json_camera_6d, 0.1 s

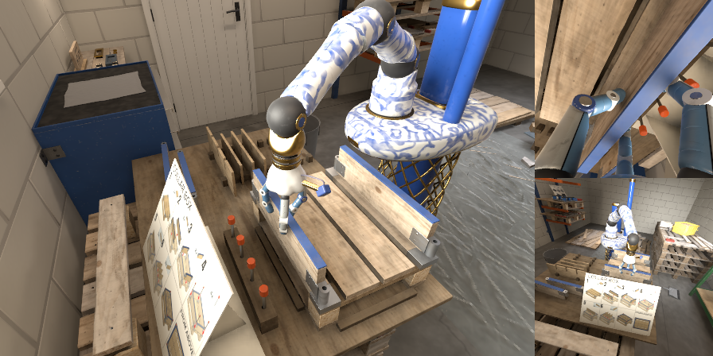R 46 87 717, 4 80 60, -92 26 -29, 48, tips 0 -6 146, 37 25 147, -38 24 148. Base. Camera 823, -4 -80 -60
{"arm": {"position": [0.046, 0.087, 0.717], "rotation": [0.387, 0.543, -0.746, -0.921, 0.261, -0.288], "gripper": 0.048, "thumb": [0.000, -0.006, 0.146], "index": [0.037, 0.025, 0.147], "middle": [-0.038, 0.024, 0.148]}, "base": [0.000, 0.000, 0.000]}

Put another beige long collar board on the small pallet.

{"arm": {"position": [0.046, 0.086, 0.717], "rotation": [0.386, 0.543, -0.745, -0.922, 0.260, -0.288], "gripper": 0.048, "thumb": [0.000, -0.014, 0.146], "index": [0.047, 0.031, 0.147], "middle": [-0.048, 0.030, 0.148]}, "base": [0.000, 0.000, 0.000]}
